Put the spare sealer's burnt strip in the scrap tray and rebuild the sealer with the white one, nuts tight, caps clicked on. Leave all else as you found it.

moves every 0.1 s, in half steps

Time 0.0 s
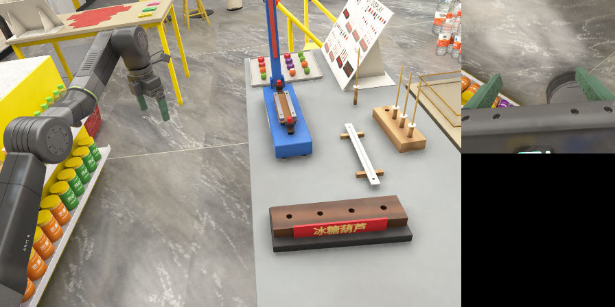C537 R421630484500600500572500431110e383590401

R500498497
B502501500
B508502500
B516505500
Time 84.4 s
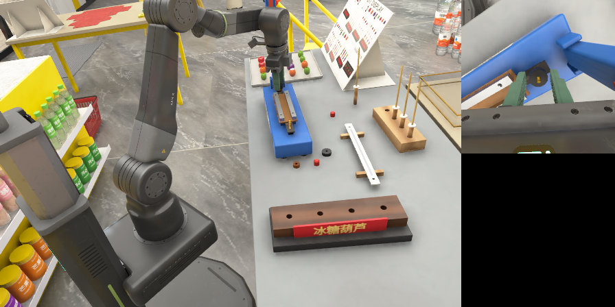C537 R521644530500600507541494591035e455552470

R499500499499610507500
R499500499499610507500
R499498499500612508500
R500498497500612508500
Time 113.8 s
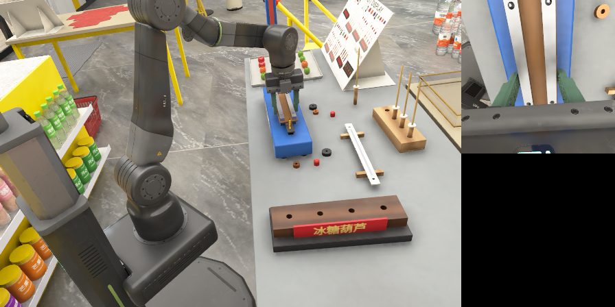C537 R522648493500600500600500502055e451544453

R497498500501500499460
R497498500501500499490
R499500499500500500490
R499494499500500500490
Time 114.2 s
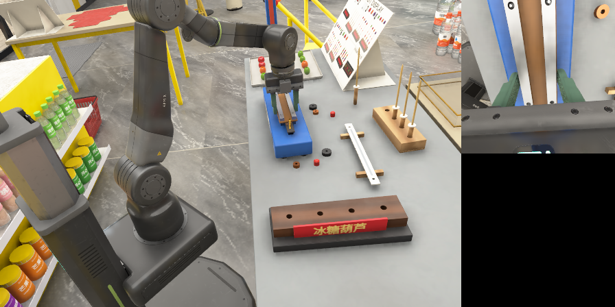C537 R522648493500600500600500503055e451544453

R499486499
R499476499
R499468499
R500462500
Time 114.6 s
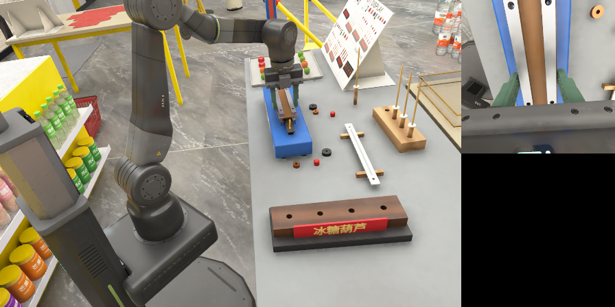C537 R522643493500600500600500502055e450544452

R500458500
R505458494
R522460485
R544472475
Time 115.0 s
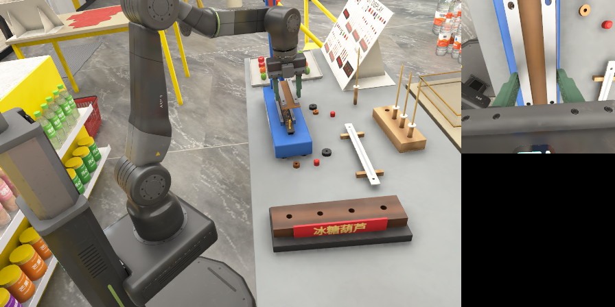C537 R526634491500600500600500502055e449543450

R565490465
R576514459
R576536459
R566556463
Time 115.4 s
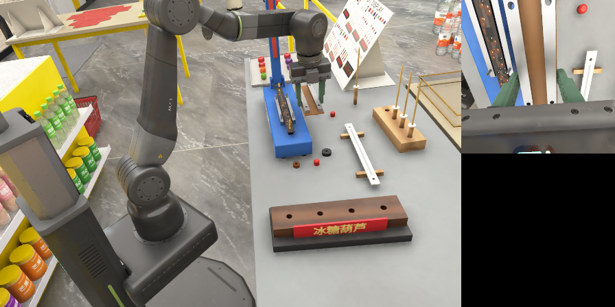C537 R542639483500600500600500502055e459547451

R554570471
R539580479
R523582486
R512574492
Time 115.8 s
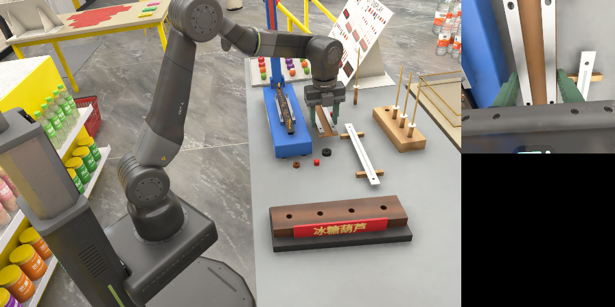C537 R550657478500600500600500502055e471553454

R504556496
R500538497
R499522499
R499510501
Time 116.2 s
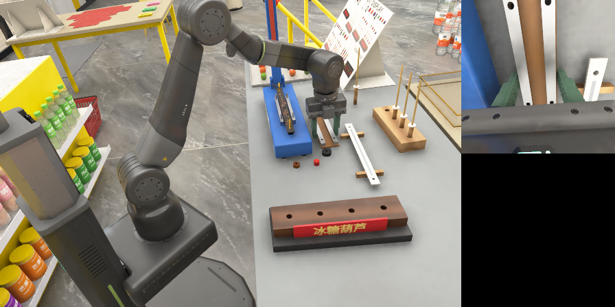C537 R551665478500600500600500502055e475557456

R497502500
hold
hold
R497500500500500500512
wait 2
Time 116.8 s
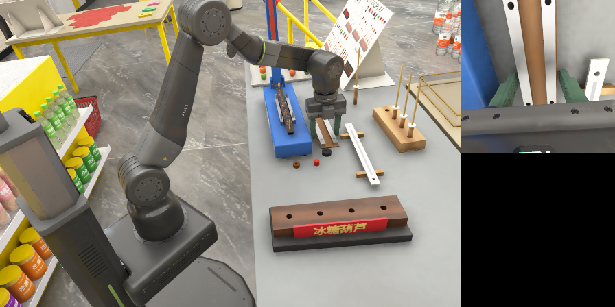C537 R550666478500600500600500502067e475557456

hold
R499492499
R499480499
R497460500
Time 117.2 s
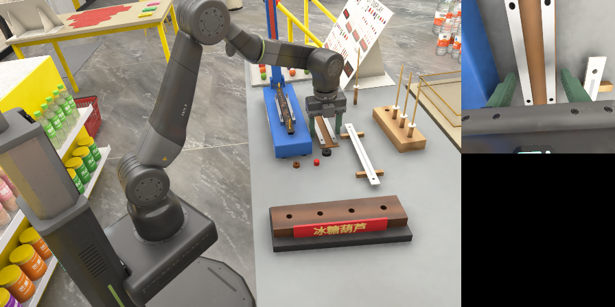C537 R550663478500600500600500502067e475556455

R494436500
R482420499
R466414496
R447422495
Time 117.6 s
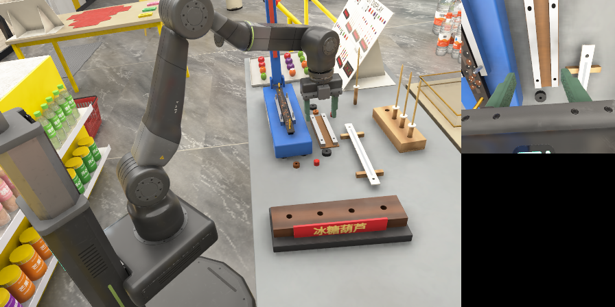C537 R547648478500600500600500502067e467550452

R430438493
R416460491
R409486490
R420512492
